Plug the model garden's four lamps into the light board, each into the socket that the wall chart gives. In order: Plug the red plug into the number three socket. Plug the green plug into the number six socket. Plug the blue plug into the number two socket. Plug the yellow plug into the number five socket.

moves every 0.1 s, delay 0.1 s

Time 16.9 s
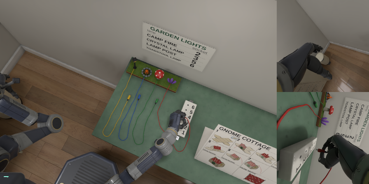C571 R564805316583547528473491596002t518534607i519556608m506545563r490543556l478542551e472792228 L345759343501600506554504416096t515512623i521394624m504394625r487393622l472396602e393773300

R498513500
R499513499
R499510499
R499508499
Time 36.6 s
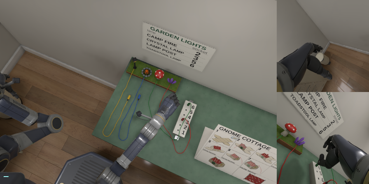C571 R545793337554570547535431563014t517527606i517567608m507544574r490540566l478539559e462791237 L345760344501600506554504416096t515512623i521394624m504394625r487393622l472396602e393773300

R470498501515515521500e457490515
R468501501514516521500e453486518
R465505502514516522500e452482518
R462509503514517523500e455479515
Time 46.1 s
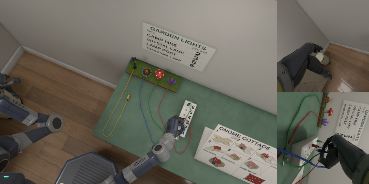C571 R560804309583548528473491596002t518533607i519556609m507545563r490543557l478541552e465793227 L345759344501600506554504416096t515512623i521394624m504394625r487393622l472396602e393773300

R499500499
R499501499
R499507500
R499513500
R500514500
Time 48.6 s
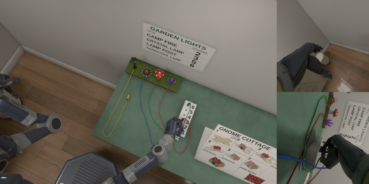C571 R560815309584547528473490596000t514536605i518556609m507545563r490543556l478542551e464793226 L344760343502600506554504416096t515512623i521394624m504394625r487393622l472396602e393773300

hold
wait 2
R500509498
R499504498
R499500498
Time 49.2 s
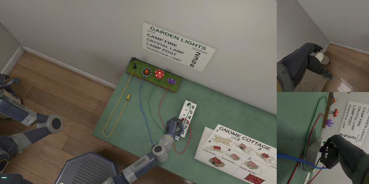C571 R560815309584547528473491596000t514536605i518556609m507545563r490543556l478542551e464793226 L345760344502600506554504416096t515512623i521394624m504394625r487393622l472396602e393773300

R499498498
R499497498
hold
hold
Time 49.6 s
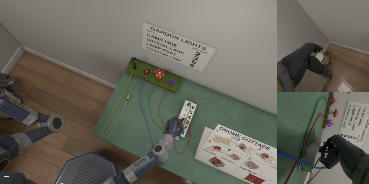C571 R560814309583548528473492596000t515535606i518556609m507545563r490543556l478542551e464794226 L345759344501600506554504416096t515512623i521394624m504394625r487393622l472396602e393773300

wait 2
R499499499t505520488i505480486l500500501
R499501499t503510495i502492493m500499504r500498503l501499504
Rt502497500i499506498m500500506r500498507l501498506
Rt502492500i499511499m500498508r500499505l501498506
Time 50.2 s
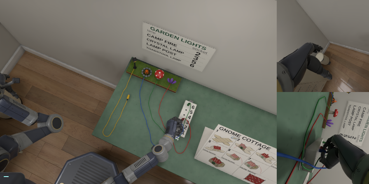C571 R560814309583548528473491596000t515535606i518556609m507544564r490542557l478542552e464794225 L345759344501600506554504416096t515512623i521394624m504394625r487393622l472396602e393773300

R499500499t502491501i499511500m500500504r500500503l500499504
R498498499t501493501m499500505r500500502l500499503
R494490498t500498500i500502500r500500502
R490482498501500501500i500499500r500500502
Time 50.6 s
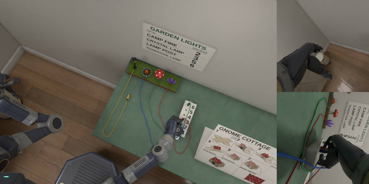C571 R560815309583548528473491596014t518527606i517568608m507544572r490541563l479539558e464794225 L345759344501600506554504416096t515512623i521394624m504394625r487393622l472396602e393773300

R487477498506503508500m500500501r500500502
R484475499511506516500
R482475501515508521500
R481477503517511523500
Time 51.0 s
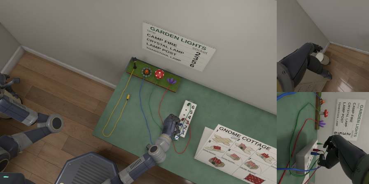C571 R553805309576558529481476595014t517527606i517567608m506543574r490541565l479539559e462794223 L345759344501600506554504416096t515512623i521394624m504394625r487393622l472396602e393773300

R480480504517513524500
R478483505517515524500e490500499
R476486508516517523500
R474488509514518522500
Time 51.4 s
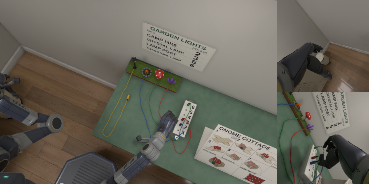C571 R543797311559574532514451586014t517527606i517567608m506543574r490541565l479539559e458794222 L345759344501600506554504416096t515512623i521394624m504394625r487393622l472396602e393773300

R474490509513518520500
R474492510512518518500
R473495510512519517500
R470496512512521517500
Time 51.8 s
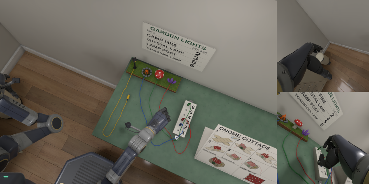C571 R531794316545583534550446567014t517527606i517567608m506543574r490541565l479539559e455794221 L345759344501600506554504416096t515512623i521394624m504394625r487393622l472396602e393773300

R467498514513522516500
R464501516514524516500
R462504516514525516500
R460506517515525515500e479493524
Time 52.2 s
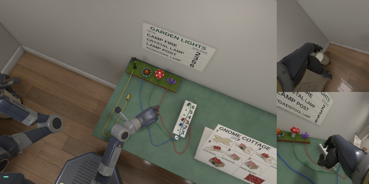C571 R516794323536586537581451534014t517527606i517567608m506543574r490541565l479539559e451794225 L345759344501600506554504416096t515512623i521394624m504394625r487393622l472396602e393773300

R459510519517524515500e477491524
R459514520518523515500
R460518519519522514500
R462523519520521515500
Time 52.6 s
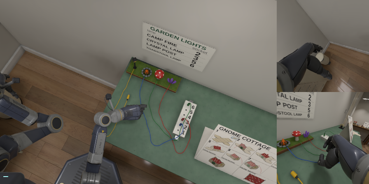C571 R498799332533582547594468491014t517527606i517567608m506543574r490541565l479539559e443790235 L345759344501600506554504416096t515512623i521394624m504394625r487393622l472396602e393773300

R467527518520519515500
R474530516519516514500
R482529512515512511500
R492522507508507507500
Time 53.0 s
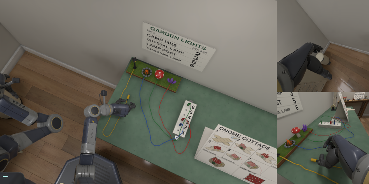C571 R484811341531573561592494460014t517527606i517567608m506543574r490541565l479539559e437786242 L345760344502600506554504416096t515512623i521394624m504394625r487393622l472396602e393773300

R498514503503502503500
R500506501
hold
hold
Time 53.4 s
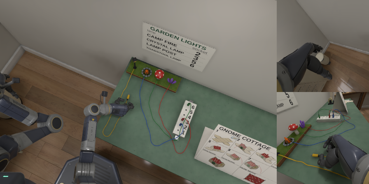C571 R483816343531571564590500457014t517527606i517567608m506543574r490541565l479539559e436785244 L345760344502600506554504416096t515512623i521394624m504394625r487393622l472396602e393773300

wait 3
R501500498
hold
hold
R501501502497499501500t500502500i500498500
R502504505494497502500
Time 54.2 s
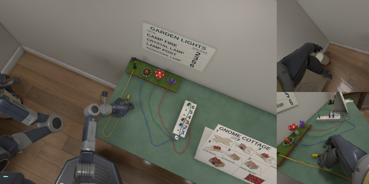C571 R483817343531571564590500457014t517527606i517567608m506543574r490541565l479539559e436785244 L345760344502600506554504416096t515512623i521394624m504394625r487393622l472396602e393773300

R503507509491495504500i500499500
R503510512488494505500t500502499i500497499m500500499
R503510512488494505500t500500501i500499500m501500500
R503510511489494505500i500500501m500500501
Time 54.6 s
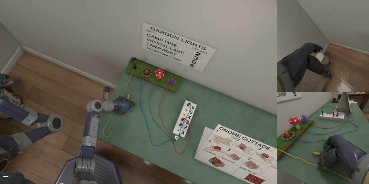C571 R484820346523580555593499463011t517529606i517565608m506543574r490541565l479539559e436781250 L345760344502600506554504416096t515512623i521394624m504394625r487393622l472396602e393773300

R502510507493496503500t500499501i500501501m500500501
R501510503497498502500i500501500
R500509501499499501500
R501506500
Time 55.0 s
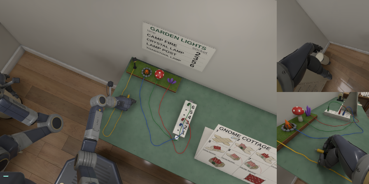C571 R484826350515587546595500469011t517528607i518566608m506543575r490541565l479539559e438778257 L345760344502600506554504416096t515512623i521394624m504394625r487393622l472396602e393773300

R501504499
hold
hold
R501504499t500504500i500496500
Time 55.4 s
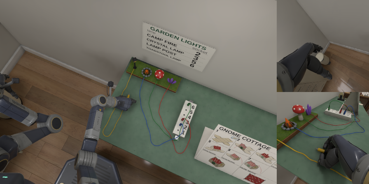C571 R484826350515587547595500469011t518529606i518566608m506543575r490541565l479539559e438777257 L345759343502600506554504416096t515512623i521394624m504394625r487393622l472396602e393773300

Rt500505500i500495500
hold
R500503498i500496501
Ri500496501
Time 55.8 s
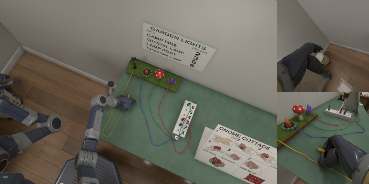C571 R484827351515587547595500469005t518533606i518562607m506543575r490541565l479539559e439777257 L345760344502600506554504416096t515512623i521394624m504394625r487393622l472396602e393773300

Rt499501501i500496501
Rt499502500i500495500
R500501498t500500499i500499499m500500499
R500495498t500504497i501496497m500500497r500500498l500500498e496498501
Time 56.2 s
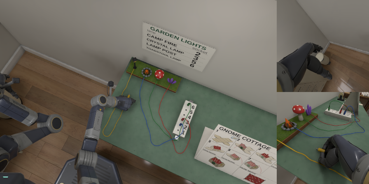C571 R484826351515587547595500469002t518534607i518559608m506543575r490541565l479539559e439777257 L345760344502600506554504416096t515512623i521394624m504394625r487393622l472396602e393773300

R501486498499499499500t501507496i502493496r500500497l501500497
R505477497499495495500t500506498i501494498m500500497
R508475496499492492500t500503499i500497499m500500497r500500497l501501497
R507480496499492492500m500500497r500500497
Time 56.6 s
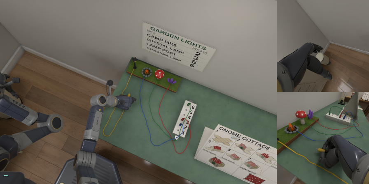C571 R486820350517587546596495474001t518535605i519557607m506543571r490541563l479539557e437778256 L345760344502600506554504416096t515512623i521394624m504394625r487393622l472396602e393773300

R506486497499494494500m500500497l500500498
R503493498m500500497r500500497l500500498
R501497499500500499500
Rm500500497r500501498l500501498
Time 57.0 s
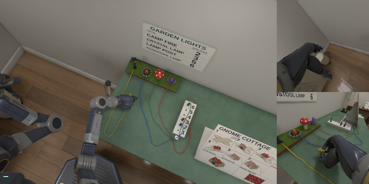C571 R488815349520587546597488481001t518535605i518558608m507543567r490541559l479540554e437780253 L345759344502600506554504416096t515512623i521394624m504394625r487393622l472396602e393773300

hold
R501499499500499499500
R506493498500497497500m500501499r499501499l500501499
R513486496500494494500
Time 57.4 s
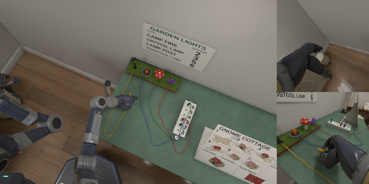C571 R488814349521586546597486482001t518535605i518558608m507544565r490541558l479541552e438780253 L345760344502600506554504416096t515512623i521394624m504394625r487393622l472396602e393773300

R521479494498490489500
R528475493496486483500
R533476493495483479500
R534480493493482477500i501496498
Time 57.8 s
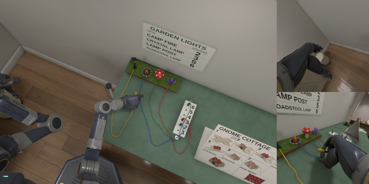C571 R497806348528584546595470496002t518535605i518558608m507544564r490542557l478541552e441784248 L345760344502600506554504416096t515512623i521394624m504394625r487393622l472396602e393773300

R534484493491482477500t500504498i501495497m500501499r500501499
R533487493490483477500t500505498i501494497e513509484
R533489493488484476500t501506498i501493497
R532491493487484477500t501507497i501493496
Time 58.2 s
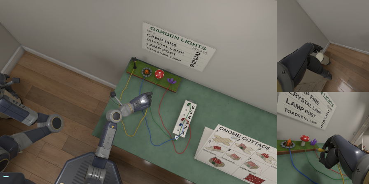C571 R514798345546577544573439531002t517535605i518557607m506545563r490543556l478541551e448789240 L345760344502600506554504416096t515512623i521394624m504394625r487393622l472396602e393773300

R532494493485485478500t501508496i501492496
R532496493483487478500
R532497494481488478500t501509496i502491496
R532498493480489479500
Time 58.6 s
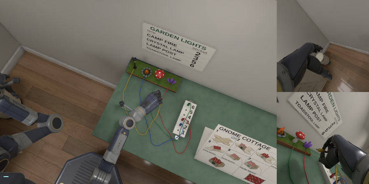C571 R529796342562569537541431560001t517535605i518557607m507545563r490543556l478541551e453791236 L345759344502600506554504416096t515512623i521394624m504394625r487393622l472396602e393773300

R532500493479490481500
R533502492477490482500
R534503492475491482500
R536505491474492483500
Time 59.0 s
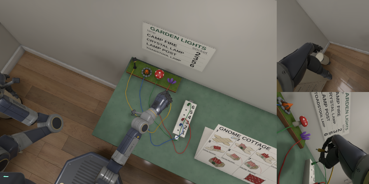C571 R544796338576560525512449585001t518535606i520557608m507545563r490543556l478541551e461791237 L345760344502600506554504416096t515512623i521394624m504394625r487393622l472396602e393773300

R538509490473493485500
R539512489474495487500
R537513489480496490500
R533514489486497494500
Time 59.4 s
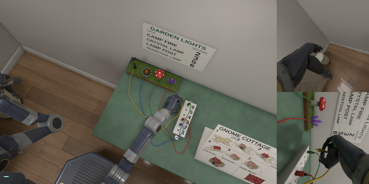C571 R561800334586550510497485599001t518535606i520557608m507545563r490543556l478541551e474788239 L345759344501600506554504416096t515512623i521394624m504394625r487393622l472396602e393773300

R524511490493499497500t501508497i500493496
R514507493498500499500
R505503496t501506498i501494497
R501499498t501504498i501496498
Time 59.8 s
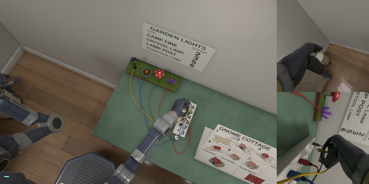C571 R570805330588548507495495600001t518535606i518557608m507545563r490543556l478541551e481786240 L345759344501600506554504416096t515512623i521394624m504394625r487393622l472396602e393773300

hold
Rt500505498
hold
hold
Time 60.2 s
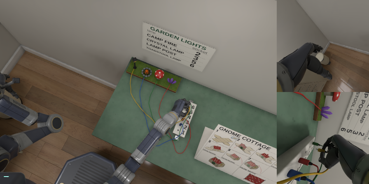C571 R571805330588548507495494600002t518535606i519557608m507545563r490543556l478541551e481786240 L345759344501600506554504416096t515512623i521394624m504394625r487393622l472396602e393773300

R499499500
R498499500
hold
hold
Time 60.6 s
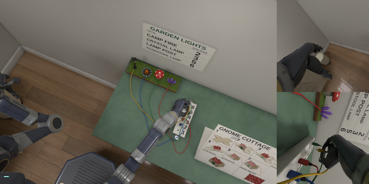C571 R570805330588547507495494600002t517535606i519557608m507545563r490543556l478541551e481786240 L345759344501600506554504416096t515512623i521394624m504394625r487393622l472396602e393773300

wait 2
R500506500
R500513501
R499514500
R499511499
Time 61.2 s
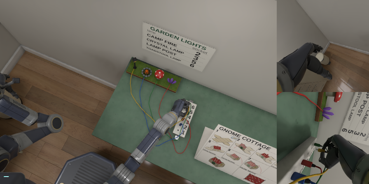C571 R571808331588548507495494600002t517535606i519557608m507545563r490543556l478541551e481786240 L345759344501600506554504416096t515512623i521394624m504394625r487393622l472396602e393773300

R499509499
R499507498
R499504498
Rt502506498i501494497
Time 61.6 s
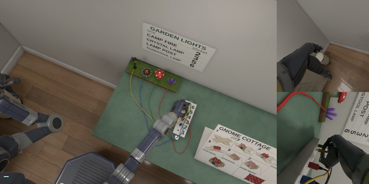C571 R570812331588547507495494600002t517535606i519557608m507545563r490543556l478541551e480786240 L345759344501600506554504416096t515512623i521394624m504394625r487393622l472396602e393773300

Ri501493497
Rt502507497i501492496
Rt502509496
Ri502491495
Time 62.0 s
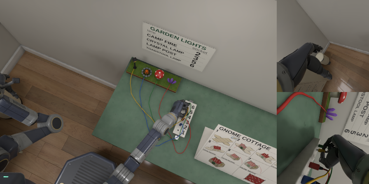C571 R570812331588547508495494600002t517535606i518557608m507545563r490543556l478541551e480786240 L345759344501600506554504416096t515512623i521394624m504394625r487393622l472396602e393773300

Rt502512494i502489494
R500503498t504519489i504483489m500499501
R500505497t504522486i504480486
R500508497m500500499
R500512497
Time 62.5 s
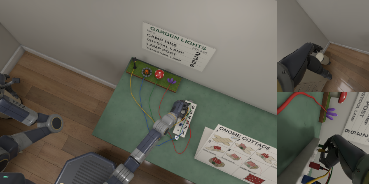C571 R570812331588547508495494600000t517535606i518557608m507545564r490543556l478541551e480786240 L345759344501600506554504416096t515512623i521394624m504394625r487393622l472396602e393773300

R500515496i504480486
R499518496t505521487
R499519496
R500516496
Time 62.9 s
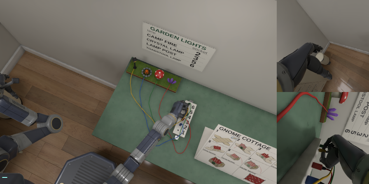C571 R570814330588546508495493600000t515536605i519557608m507545562r490543556l478541551e480786240 L345759343502600506554504416096t515512623i521394624m504394625r487393622l472396602e393773300

hold
hold
hold
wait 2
R500509497
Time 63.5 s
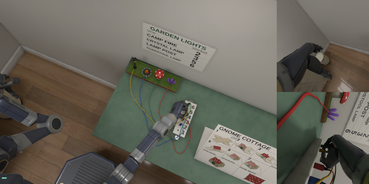C571 R570814330588546508495493600000t514536605i518557608m507545562r490543556l478541551e480786241 L345760343502600506554504416096t515512623i521394624m504394625r487393622l472396602e393773300

R499503497
R499500498
R499497499
R499496498
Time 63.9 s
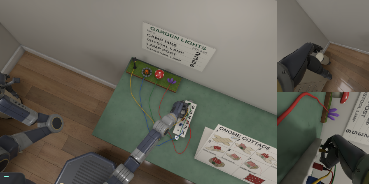C571 R570814330588548507495494600000t515536606i519557608m507545562r490543556l478541551e480787240 L345760344501600506554504416096t515512623i521394624m504394625r487393622l472396602e393773300

hold
R499497499t504519488i504481487
Rt504521486i505480485
hold
hold
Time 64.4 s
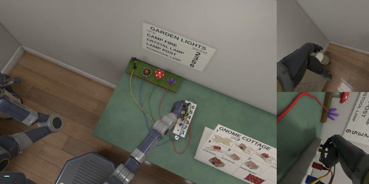C571 R570814330588548507495494600000t517536606i519557608m507545562r490543556l478541551e480787240 L345759344501600506554504416096t515512623i521394624m504394625r487393622l472396602e393773300

R499498499t501511494i502489494
R499500499t500499500i500499500
Rt500498500i500501500
Rt501497500i500503500
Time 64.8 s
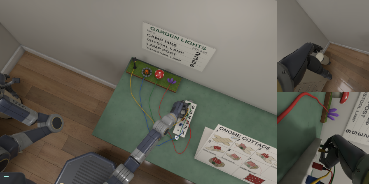C571 R570814330588547507495494600002t516535606i518558609m507545562r490543556l478541551e480787240 L345759344501600506554504416096t515512623i521394624m504394625r487393622l472396602e393773300

Rt500496501i499503499
R499499499t500493500i499509499m500499503r500499502l500499502
R495492499t499486501i498516499m500499506r500498504l500499504
R491485498t498488501i498515500r500499503l500499503
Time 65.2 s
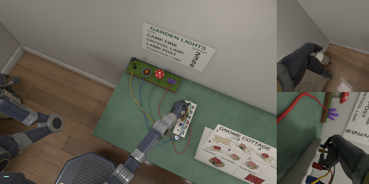C571 R570813330588547507495494600012t516528606i517565608m507544564r490542558l478541552e480787240 L345759344501600506554504416096t515512623i521394624m504394625r487393622l472396602e393773300

R487476497502500502500t500491501i499509500m500500506r500499506l501498503
R484467495505501504500t500497500m500500506l501498503
R481460491511502507500t500498499r500499505l501499503
R477459486516504510500t500499499m500500503r500500502
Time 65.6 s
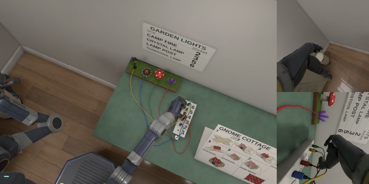C571 R564802329586551510496488599028t516517607i516577608m507544572r490540564l479538557e478788237 L345759344501600506554504416096t515512623i521394624m504394625r487393622l472396602e393773300

R474462481517505510500r500500502l500500502
R472466478515504508500r500500501
R474474479511503505500
R477481481508503503500
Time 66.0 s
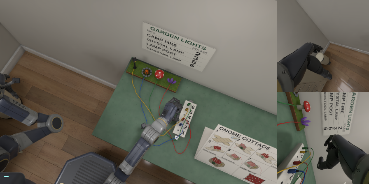C571 R552786321579558518504465594029t516517607i516577608m507544574r490540566l478538559e470792230 L345759344501600506554504416096t515512623i521394624m504394625r487393622l472396602e393773300

R483488486505502502500
R490493491
R495497495
R498499498
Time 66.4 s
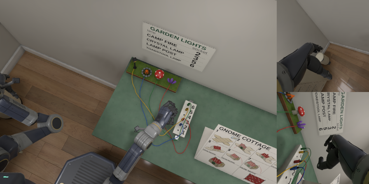C571 R545781316578559520507459591029t516517607i516577608m507544574r490540566l478538559e465794225 L345759344501600506554504416096t515512623i521394624m504394625r487393622l472396602e393773300

hold
hold
hold
hold
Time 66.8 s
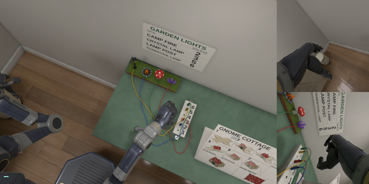C571 R545781316578559520507460591029t516517607i516577608m507544574r490540566l478538559e465794224 L345759344501600506554504416096t515512623i521394624m504394625r487393622l472396602e393773300

hold
hold
hold
hold
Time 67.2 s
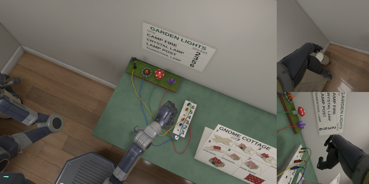C571 R545781316578559520507460591029t516517607i516577608m507544574r490540566l478538559e465794224 L345759344501600506554504416096t515512623i521394624m504394625r487393622l472396602e393773300

done
